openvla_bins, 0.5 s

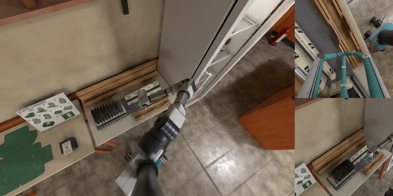R -41 93 1253, 1 42 91, -52 78 -36, 0, tips 0 -4 199, 6 4 200, -5 3 199. Base. Head -49 64. Camera 1270, 0 -43 -90

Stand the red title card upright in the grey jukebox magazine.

54 95 140 126 136 121 7 128 128 128 128 128 128 128 128 128 128 128 128 128 128
